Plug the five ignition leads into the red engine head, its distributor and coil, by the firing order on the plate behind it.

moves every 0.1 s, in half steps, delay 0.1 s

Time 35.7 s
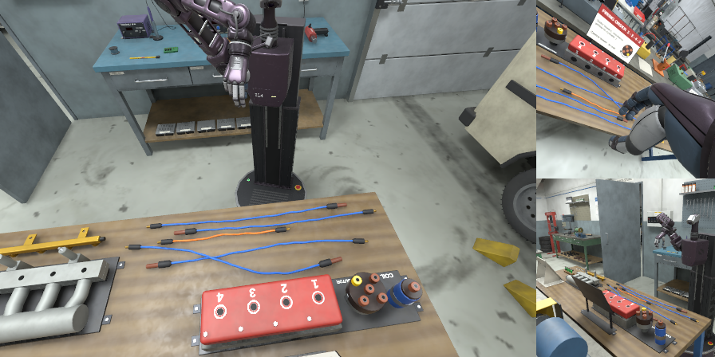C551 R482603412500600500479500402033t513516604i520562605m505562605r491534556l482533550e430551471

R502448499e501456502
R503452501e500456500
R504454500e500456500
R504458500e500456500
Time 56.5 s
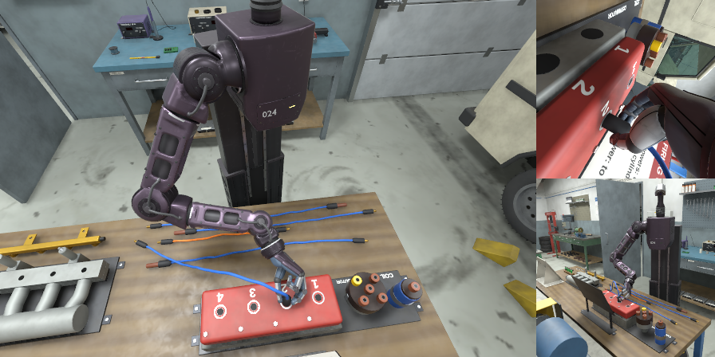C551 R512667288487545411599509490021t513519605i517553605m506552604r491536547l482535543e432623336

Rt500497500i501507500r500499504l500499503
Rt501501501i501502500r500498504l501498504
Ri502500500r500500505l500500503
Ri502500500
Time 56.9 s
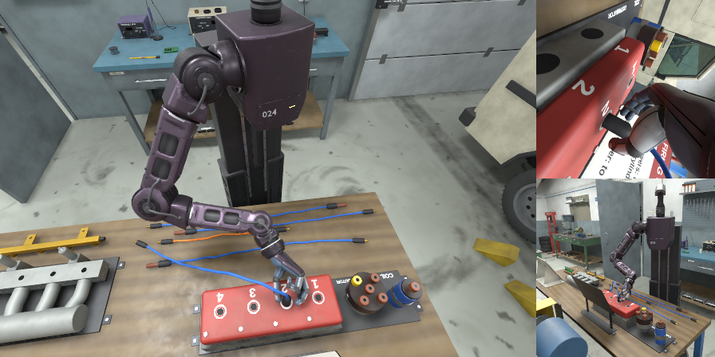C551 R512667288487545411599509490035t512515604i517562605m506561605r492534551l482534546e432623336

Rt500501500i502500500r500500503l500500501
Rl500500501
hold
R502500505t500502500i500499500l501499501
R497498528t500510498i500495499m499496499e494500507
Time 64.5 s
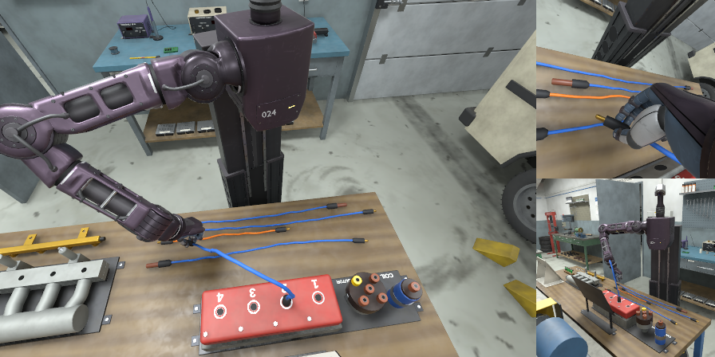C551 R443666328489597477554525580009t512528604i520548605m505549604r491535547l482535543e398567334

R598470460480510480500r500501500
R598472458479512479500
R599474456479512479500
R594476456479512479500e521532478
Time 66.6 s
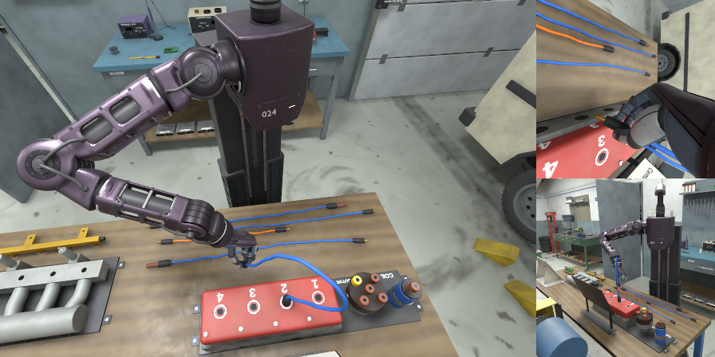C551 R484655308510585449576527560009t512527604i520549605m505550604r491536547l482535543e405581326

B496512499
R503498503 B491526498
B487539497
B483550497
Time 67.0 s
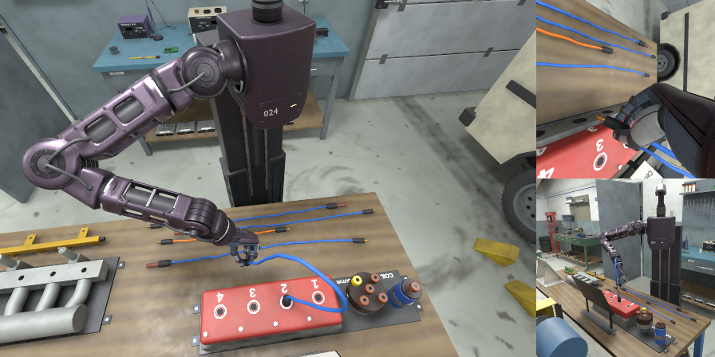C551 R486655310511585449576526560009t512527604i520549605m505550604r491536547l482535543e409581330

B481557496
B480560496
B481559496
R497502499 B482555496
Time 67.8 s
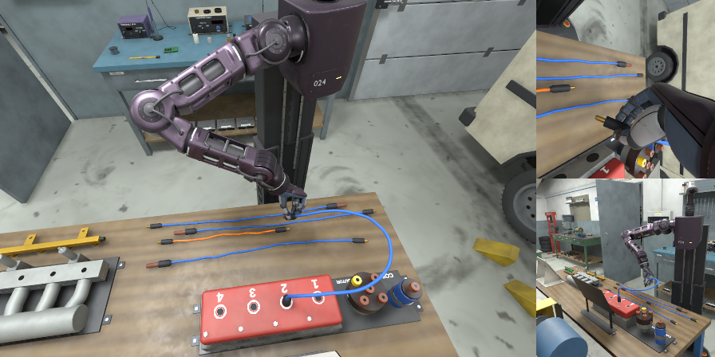C551 R519654343509585448577527558009t511527604i520548605m506550604r491536547l482535543e440581363

hold
hold
hold
Rt502511497m499492496
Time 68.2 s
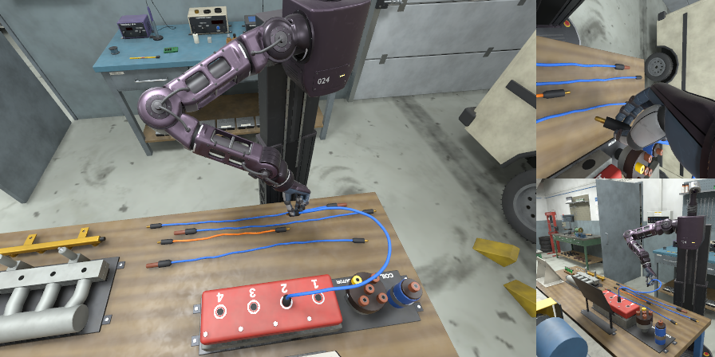C551 R520655345509585449577527558009t511527604i520548605m506550604r491536547l482535543e442581365

hold
hold
hold
hold
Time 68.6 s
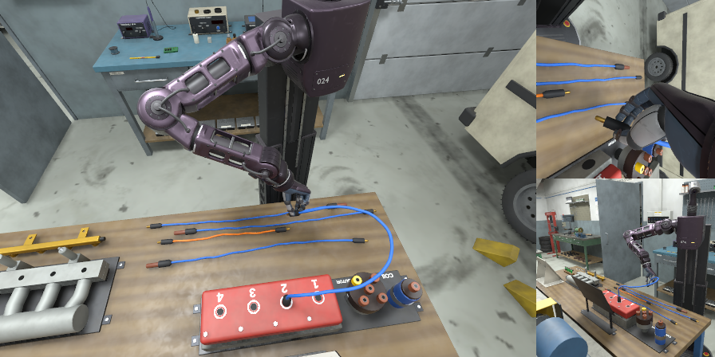C551 R521654345509585448577527558009t512527604i520548605m506550603r491536547l482535543e442581365

hold
hold
hold
hold
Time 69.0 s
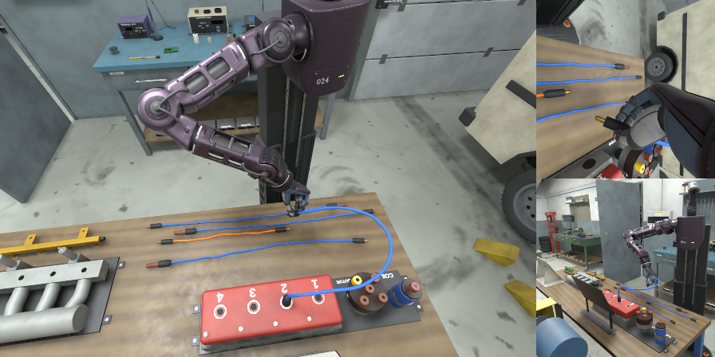C551 R520655345509585449577527558009t512527604i520548605m506550603r491536547l482535543e442581365

hold
hold
hold
hold
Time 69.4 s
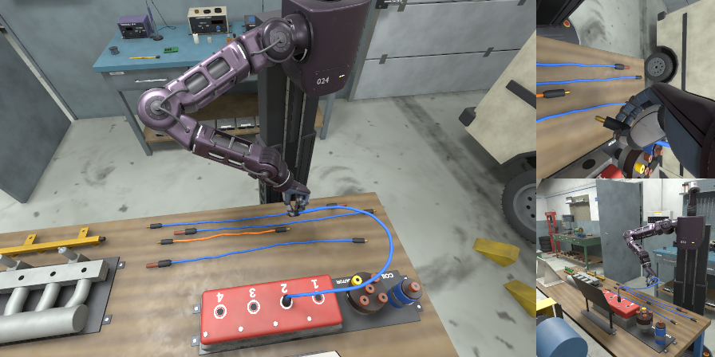C551 R520655345509585449577527558009t512527604i520548605m506550603r491536547l482535543e442581365

R526494489499502498500
R549488473499504494500
R572482459499508487500
R585480449496512482500
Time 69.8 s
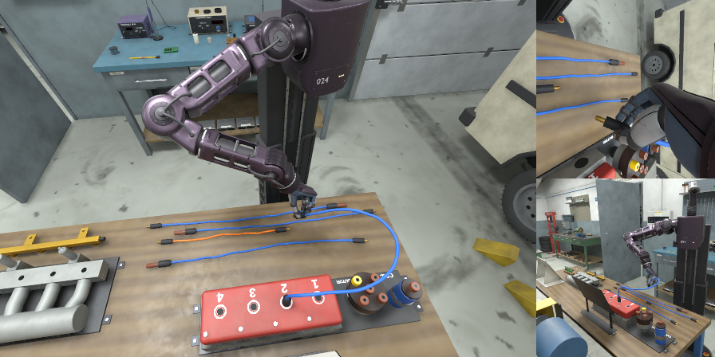C551 R526653342511585448579525556009t512527604i520548605m506550603r491536547l482535543e445584363

R588482443491518480500
R588484441488522479500t503514496m499492496
R579488442487524480500t503515495i499495498m499491495
R569492445482526480500t503517494i499493498m499490495
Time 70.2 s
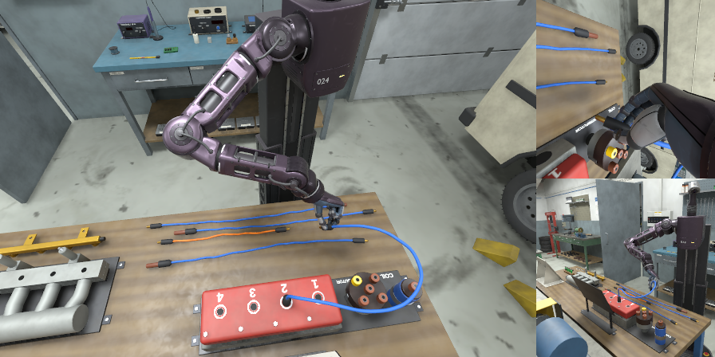C551 R542650331515581443587517546009t512527604i520548605m505550603r491536547l482535543e454594358

R556496449478528481500
R547500453477528484500
R539504454476526486500
R533508452475526487500
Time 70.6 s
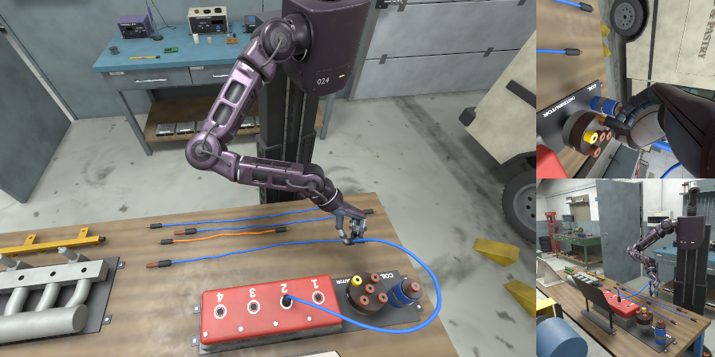C551 R554649320513571431596510528008t513528604i520548605m505549603r491536547l482535543e463606359

R529510452475526487500
R524512450474526490500
R517516446472526491500
R512518440473524493500
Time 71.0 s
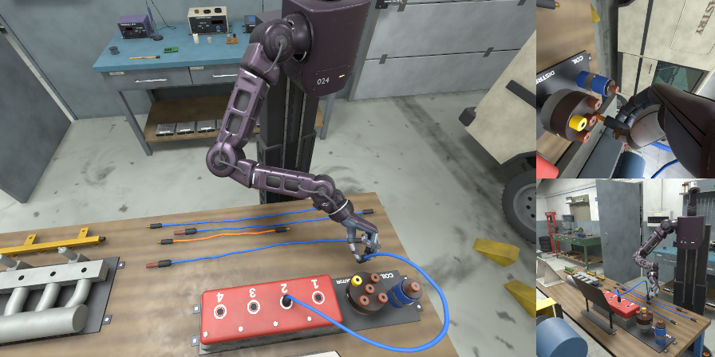C551 R560650307503556417600504506008t513528604i520548605m505549603r491536547l482535543e473618364

R508520435478518495500
R504518430483512497500
R501514438
R498510452496502500500
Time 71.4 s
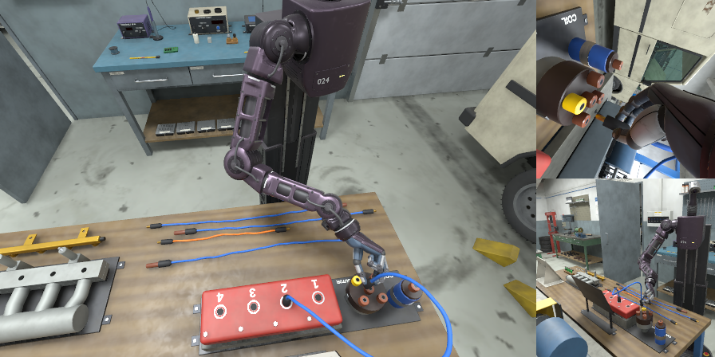C551 R561654293495544410600500494010t513527604i520549605m505549603r491536547l482535543e483625368

R497504475t500515495i499493497m500491495
R499500492t500513496i499495498m500493496
hold
hold
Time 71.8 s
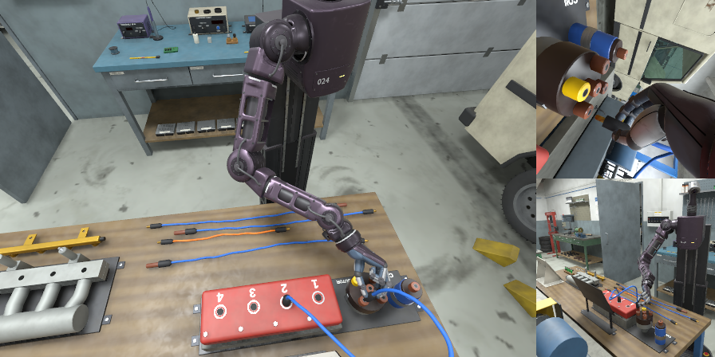C551 R561655288495543410600500494012t512525605i520549605m505550604r491536547l482535543e486625365

hold
hold
hold
R501500502
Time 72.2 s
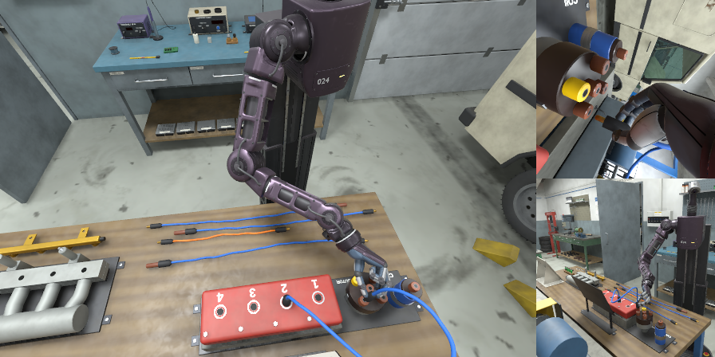C551 R561655288495543410600500494012t512525605i520549605m505551604r491536547l482535543e486625365

hold
hold
hold
R502506505497500497500
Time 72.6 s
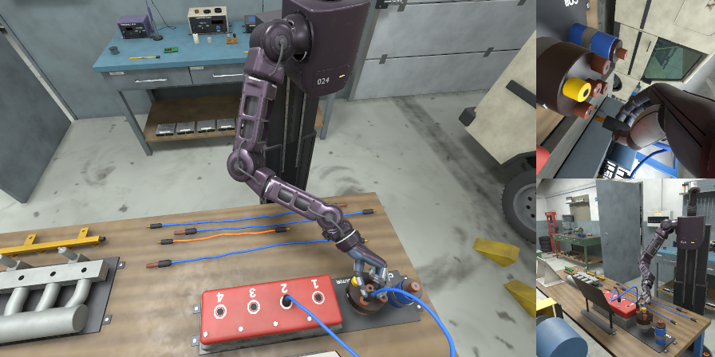C551 R561655288495543410600500494012t512525605i520549605m505551604r491536547l482535543e486625365

R503514507495500494500
R503516507
R502514504
R501512502
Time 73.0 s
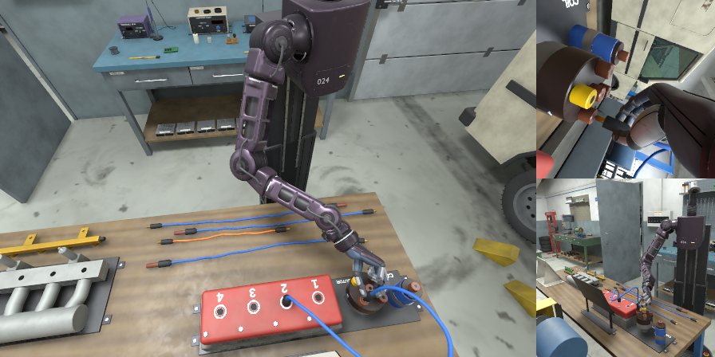C551 R561657289496541409600497494012t512525605i520549605m505551604r491536547l482535543e487627369

R503512501
hold
R501504502t502515495
Rt503517495i499494498m500490496
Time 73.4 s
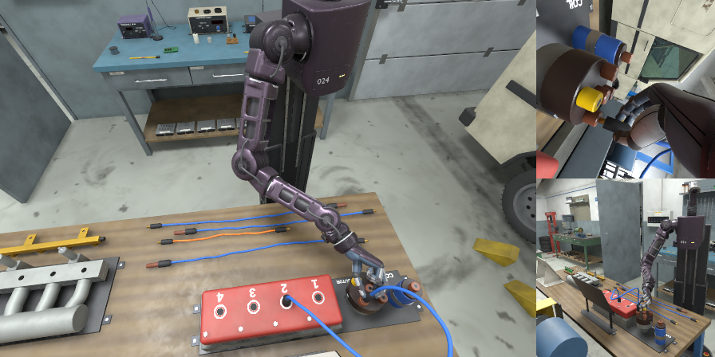C551 R561659289496541409600497494012t511525604i520549605m505551604r491536547l482535543e488628370

Rt503519494i499493498m499489495
Rm499489495
R500502500502500499500t505530487i497487495m499484492
R500504500505500496500t507541476i496480491m499478487
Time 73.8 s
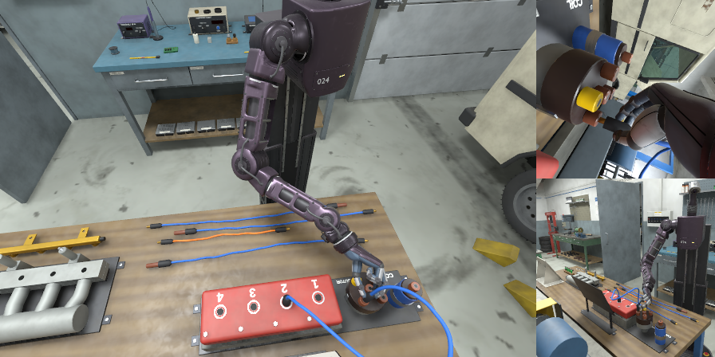C551 R561659289496541409600497494012t511526604i520549605m505551604r491536547l482535543e488628370

R497508499506500493500t508542475i496480490m498478486
R495514498t508542474i497480490
R495520498m498478486
R495522498
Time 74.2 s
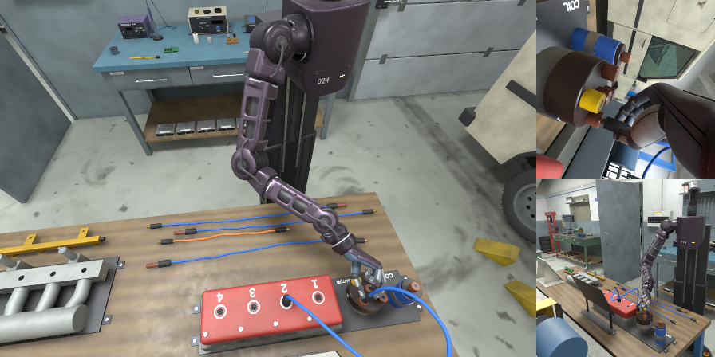C551 R561660289498544410600493494010t511527604i521548605m505551604r491536547l482535543e488628370

R494526496
R493530494
R493528494
Rt510542474i497478489m499480490
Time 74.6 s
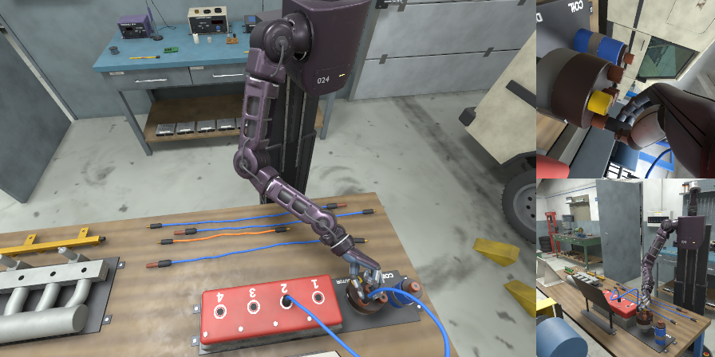C551 R561662289498543410600493495010t509527604i518549605m504551604r491536547l482535543e489629371

hold
hold
hold
R496516495
R498508496
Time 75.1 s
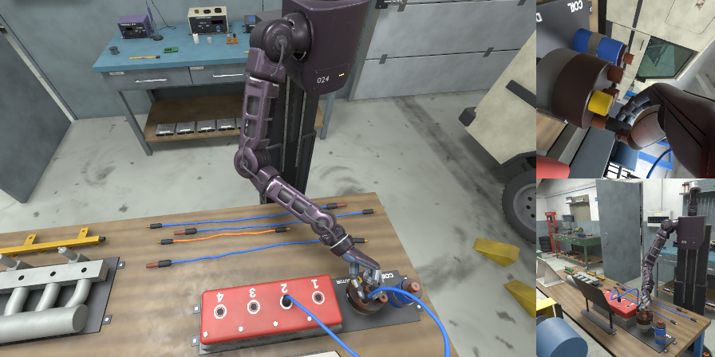C551 R561662289499542409600492495010t509527604i520549605m506551604r491536547l482535543e489629371

R501500497
R504494498
hold
R504496498
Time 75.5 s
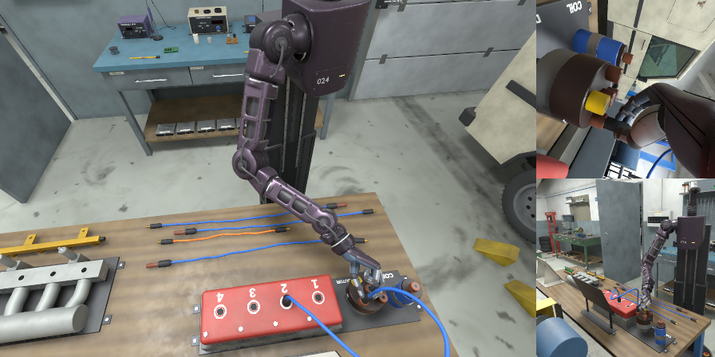C551 R561661289497544410600493494010t511528604i520548605m507551605r491536547l482535543e488628370

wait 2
Rt502524490i497489495m498489495
Rt499500500i499500500m500499500
Rt500498500i500502500m500502500
R502498499t500497500i501504500m501504500
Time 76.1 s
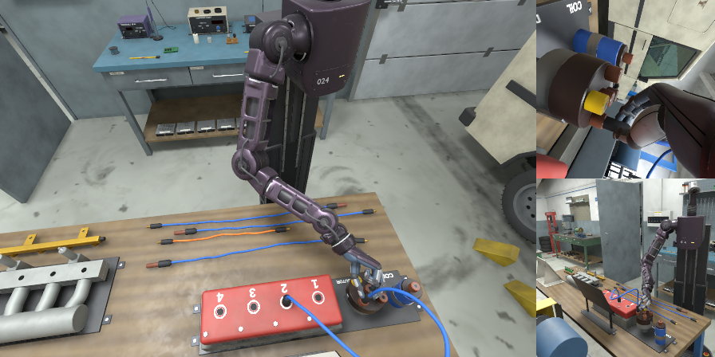C551 R561661289497544410600494494012t512526605i520549605m507552605r491536547l482535543e488628370

Rt501492499i501510499m500511499r500500501l500500501
Rt501492499i500510500m499509500r500500503l500498504
Rt501495500i499507500m498504500r500499504l500499503
Rt500499500r500498506l501498504
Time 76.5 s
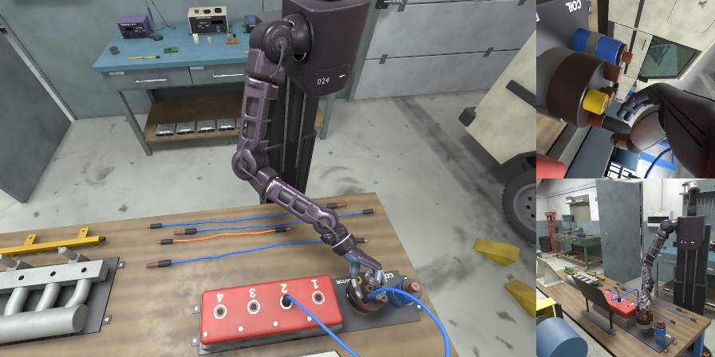C551 R561661289497544410600494494024t512521604i521556605m507559605r491536548l481535543e488628370

Rl500500503
Rt500501500r500500502
Rr500500502l500500501
Rl501500501
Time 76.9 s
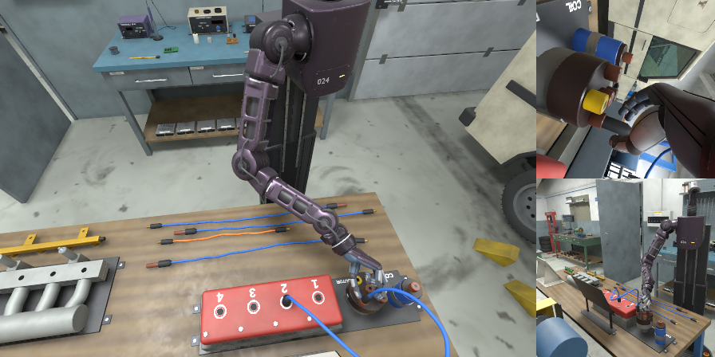C551 R561661289497544410600494494030t513518604i520560605m506560605r492534554l481534549e488628370

hold
R502500505
R505500531l500499501
R506498557501500497500
R507498569506504489500
R507498565513510479500
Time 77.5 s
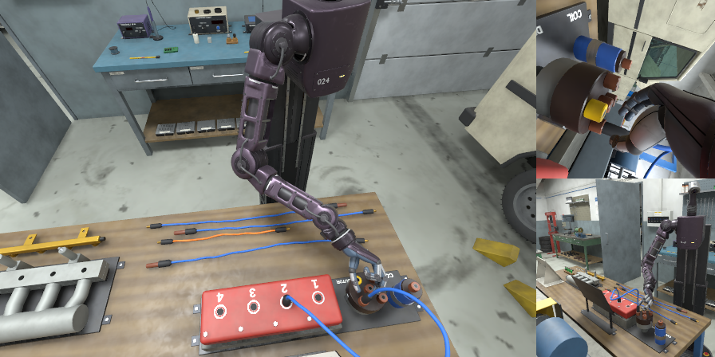C551 R561661294498544410600493494030t513518604i520560605m506560605r492534555l482533550e487630374

R508500553516512473500
R508502542519512469500
R507502534521514469500
R507502530522514470500
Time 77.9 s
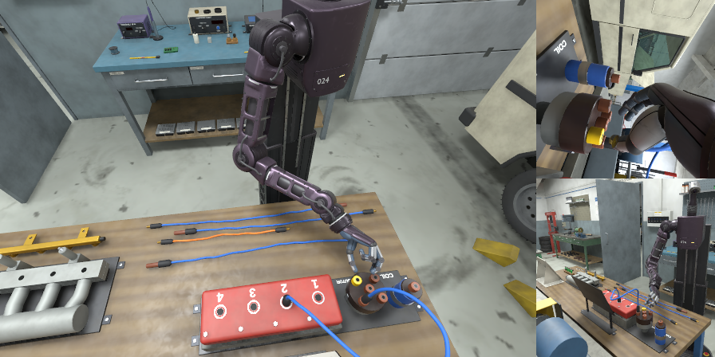C551 R563661306500554416596477485030t513518604i520560605m506560605r492534555l482533550e487634385

R506504528523514472500
R508504527523514472500
R507506525525514473500
R506506524523514474500
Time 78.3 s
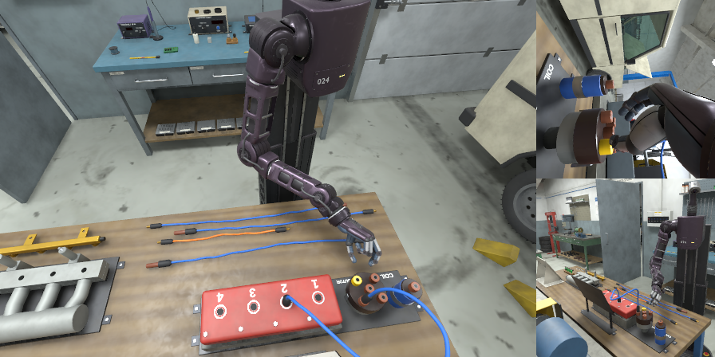C551 R564663312505567426588461471030t513518604i520560605m506560605r492534555l482533550e490637393

R506506524526514475500
R505506522526516475500
R507506521527516477500
R507508521528516479500
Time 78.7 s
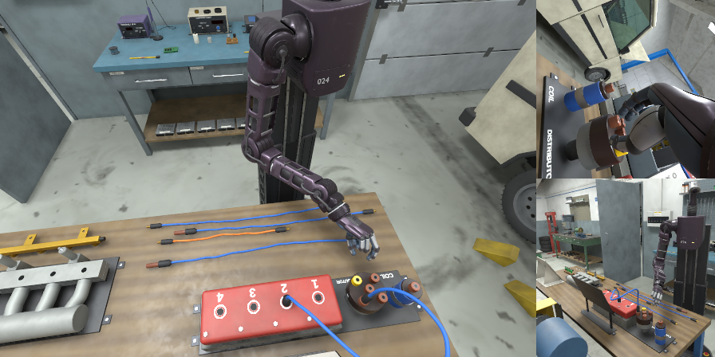C551 R565664317511578438576453454030t513518604i520560605m506560605r492534555l482533550e493639399

R508510523529516481500
R506510524529518481500e512502517
R506510524529520481500e507502510
R507510521527520481500e505502506
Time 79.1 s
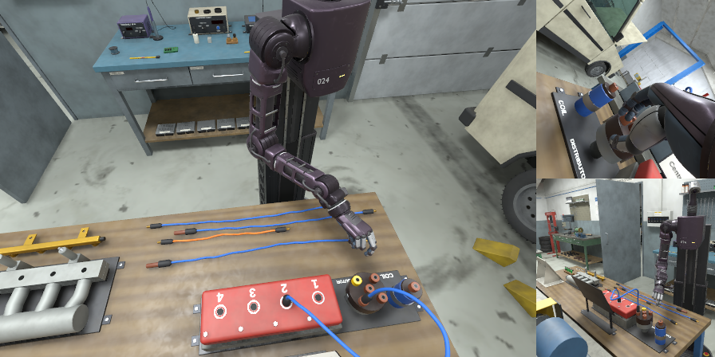C551 R566666321516586451564454439030t513518604i520560605m506560605r492534555l482533550e496639403

R507512521528520483500e508502507
R507512521529520482500e508500507
R505514522528520485500e508500507
R506514524528522485500e510500507
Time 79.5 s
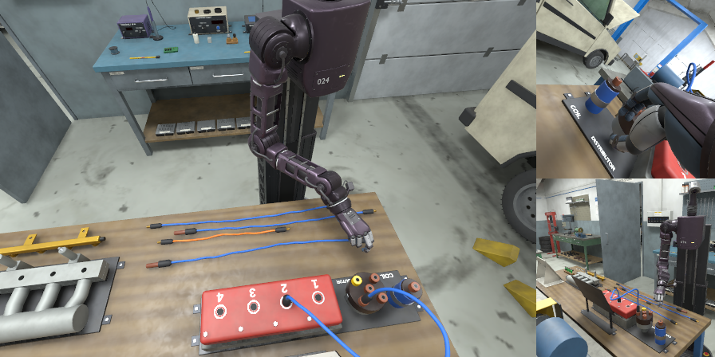C551 R567669326522592469546462420030t513518604i520560605m506560605r492534555l482533550e498640405

R507516525528524485500e510502507
R509518525527524488500e511502506
R507520525527524488500e512502508
R507520525527524488500e512500508
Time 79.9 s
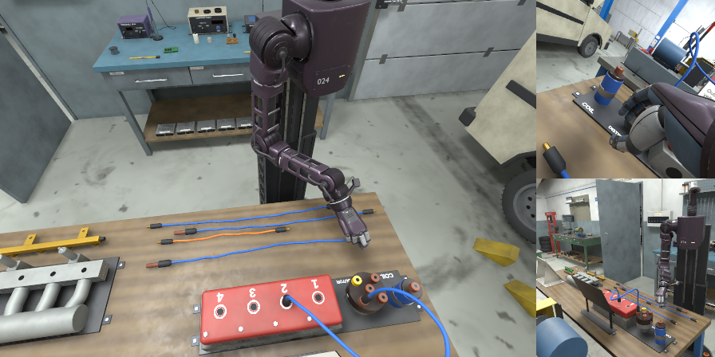C551 R568672332528594483529475408030t513518604i520560605m506560605r492534555l482533550e500640406

R507524525526526490500e514500507
R510528526525526491500e514500507
R512534527523524492500e514500507
R515538528519520494500e511500504
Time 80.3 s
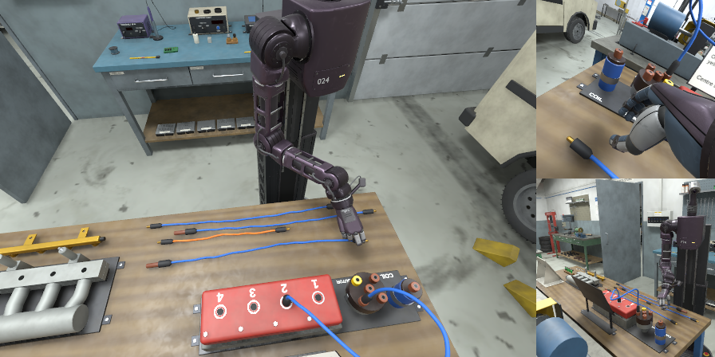C551 R569676336533594494512490401030t513518604i520560605m506560605r492534555l482533550e502640408

R516542521510512498500e505500496
R515542515e499500487
R510528508e497500488
R506510504500500500500
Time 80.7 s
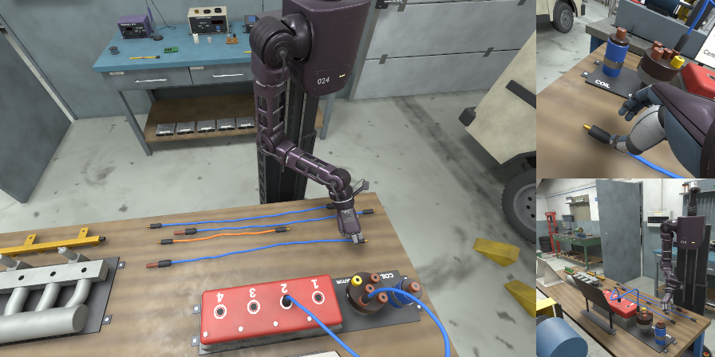C551 R573685342536593500500500400030t513518604i520560605m506560605r492534555l482533550e503640407

R503500501
hold
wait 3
R501500497
hold
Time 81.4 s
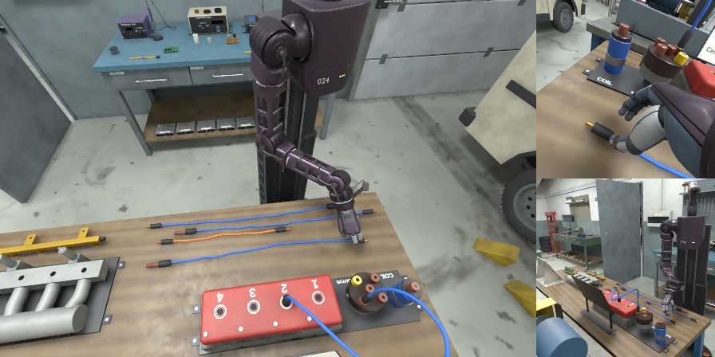C551 R573687342536593500500500400030t513518604i520560605m506560605r492534555l482533550e503640407

hold
hold
R508516503e500500489
R514534502e499500478
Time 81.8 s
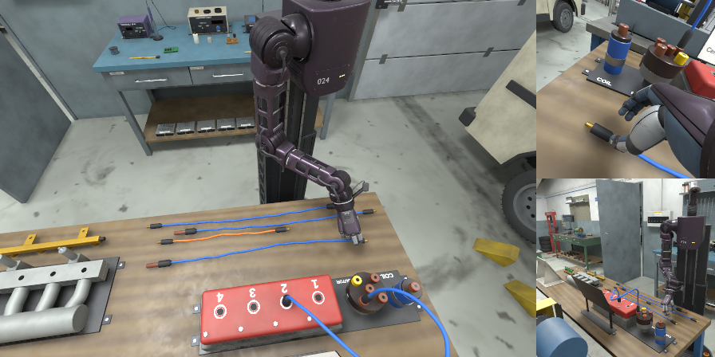C551 R573687342536593500500500400030t513518604i520560605m506560605r492534555l482533550e503640406

R518548501502500499500e503498472
R518548501t500504500i500495500m500495500e507498473
R516542502e512498482
R513530501t500504500i500495500m500495500e516498491
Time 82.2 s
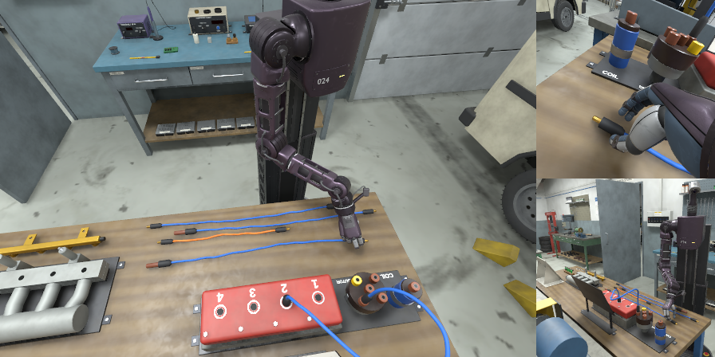C551 R576694342537593501500501400030t513518604i520560605m506560605r492534555l482533550e504640402

R507516501t500504500i500495500m500495500e511498500
Ri500495500m500496501e504500500
R502508504500500500500t500503500i500495500
Rt500501500i500495500m500497501
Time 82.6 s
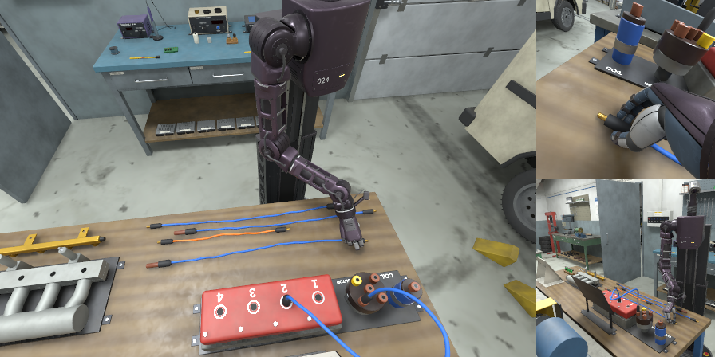C551 R578698342537593500500500400017t513523604i520553605m506553604r492534555l482533550e506639400

Rt500499500i500500499m500496501
Ri500501500
Rt500502500i500498500m499501501
Rt501510498i499494499m499499499l500500499
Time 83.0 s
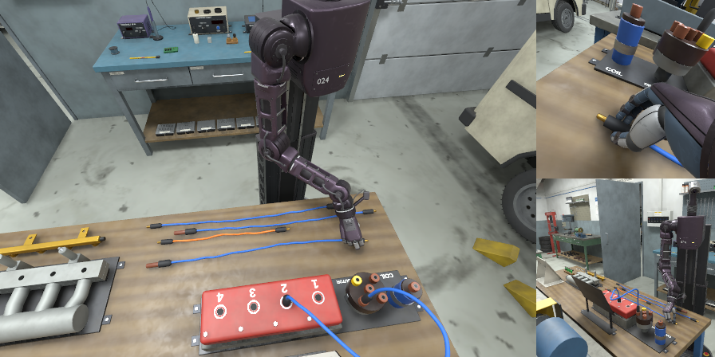C551 R578698341537593499500499400016t513522605i520551605m506550605r492534555l482533550e506640400

Rt501517495i498491497m499496498r500500497l501500498
R500494504501500502500t502520493i498490496m499492497
R499468503499496503500i498490496l501501498
R500440496493490508500t502515496i499491497m500494498r500500498l501500498e472498482
